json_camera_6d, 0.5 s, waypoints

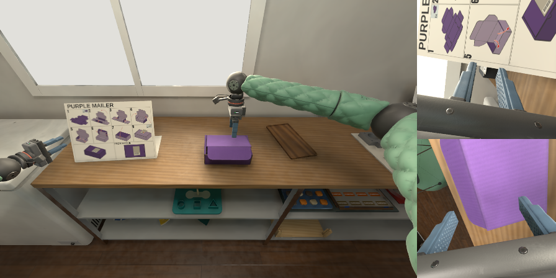R 113 -43 766, -1 86 51, 2 -51 86, 91. L -704 15 790, 31 -48 82, -6 85 52, 30. Base. Head 0 40. Camera 1479, 0 -76 -65
{"right": {"position": [0.113, -0.043, 0.766], "rotation": [-1.000, -0.016, 0.012, 0.018, -0.508, 0.861], "gripper": 0.091}, "left": {"position": [-0.704, 0.015, 0.790], "rotation": [0.950, 0.208, -0.235, -0.058, 0.852, 0.521], "gripper": 0.030}, "base": [0.000, 0.000, 0.000], "head": [-0.001, 0.699]}

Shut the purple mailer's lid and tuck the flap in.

{"right": {"position": [0.113, -0.043, 0.769], "rotation": [-1.000, -0.015, 0.012, 0.018, -0.506, 0.862], "gripper": 0.091}, "left": {"position": [-0.581, 0.023, 0.782], "rotation": [0.948, 0.212, -0.239, -0.074, 0.874, 0.480], "gripper": 0.000}, "base": [0.000, 0.000, 0.001], "head": [0.002, 0.699]}
